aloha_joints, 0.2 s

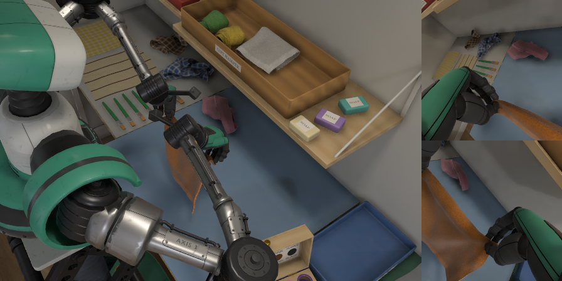R joints 67 55 -76 140 42 -81 65, 362 -78 250, 0 0 -100, 95 31 0, 2, tips 15 42 123, 21 58 125, 4 59 126, -13 53 122, -28 55 110. L joints 106 33 -112 129 70 -103 146, 363 115 246, 0 0 -100, -62 -78 0, 0, tips 16 -43 122, 20 -58 125, 4 -58 125, -12 -54 122, -27 -56 109. Torso joints 347. Base. Camera -26 -653 1092, 38 55 -75, 83 -56 1
[1.853, 0.573, -1.950, 2.250, 1.218, -1.791, 2.553, 0.00, 0.016, -0.043, 0.122, 0.020, -0.058, 0.125, 0.004, -0.058, 0.125, -0.012, -0.054, 0.122, -0.027, -0.056, 0.109, 1.166, 0.960, -1.323, 2.448, 0.732, -1.409, 1.143, 0.02, 0.015, 0.042, 0.123, 0.021, 0.058, 0.125, 0.004, 0.059, 0.126, -0.013, 0.053, 0.122, -0.028, 0.055, 0.110, 0.347, 0.000, 0.000, 0.000]

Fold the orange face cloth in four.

[1.853, 0.574, -1.951, 2.250, 1.218, -1.792, 2.553, 0.00, 0.017, -0.053, 0.118, 0.021, -0.051, 0.123, 0.004, -0.056, 0.123, -0.012, -0.054, 0.122, -0.027, -0.056, 0.109, 1.166, 0.962, -1.323, 2.448, 0.733, -1.409, 1.142, 0.00, 0.017, 0.053, 0.118, 0.020, 0.050, 0.122, 0.005, 0.054, 0.124, -0.013, 0.053, 0.122, -0.028, 0.056, 0.110, 0.347, 0.000, 0.000, 0.000]
